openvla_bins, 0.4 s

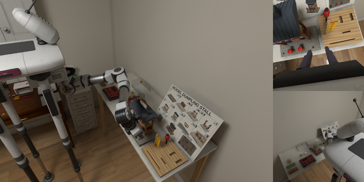R 17 250 924, 38 58 72, 50 53 -69, 44. Base. Camera 862, 1 -83 -56

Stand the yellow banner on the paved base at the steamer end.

179 122 109 132 126 129 103 128 128 128
